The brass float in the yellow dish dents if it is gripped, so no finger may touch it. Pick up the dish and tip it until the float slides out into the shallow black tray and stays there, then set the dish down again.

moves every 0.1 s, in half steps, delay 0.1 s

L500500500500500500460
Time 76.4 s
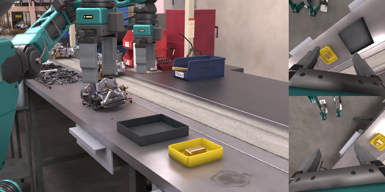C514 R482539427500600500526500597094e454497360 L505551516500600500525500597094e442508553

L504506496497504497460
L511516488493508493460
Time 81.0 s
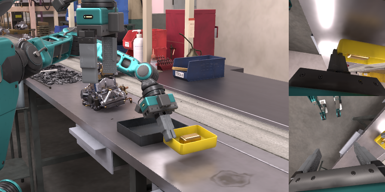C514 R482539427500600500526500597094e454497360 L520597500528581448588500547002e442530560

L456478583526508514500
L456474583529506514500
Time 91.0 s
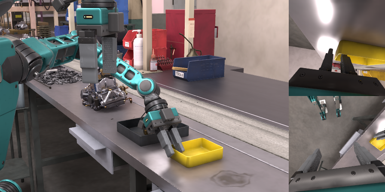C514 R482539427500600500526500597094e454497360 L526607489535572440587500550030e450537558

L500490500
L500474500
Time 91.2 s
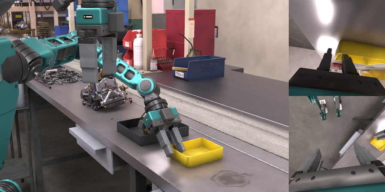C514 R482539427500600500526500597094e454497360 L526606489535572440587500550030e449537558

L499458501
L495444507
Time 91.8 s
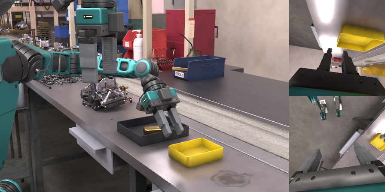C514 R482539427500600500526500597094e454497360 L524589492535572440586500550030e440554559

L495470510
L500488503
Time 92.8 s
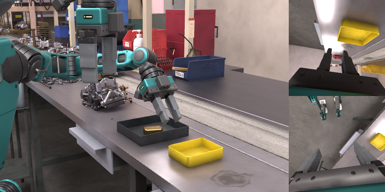C514 R482539427500600500526500597094e454497360 L523584494535572440587500550030e439555559

hold
hold
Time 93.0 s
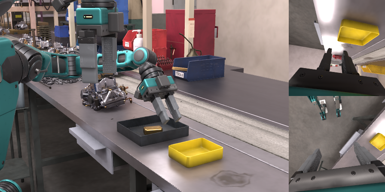C514 R482539427500600500526500597094e454497360 L523584494535572440587500550030e439555559

done
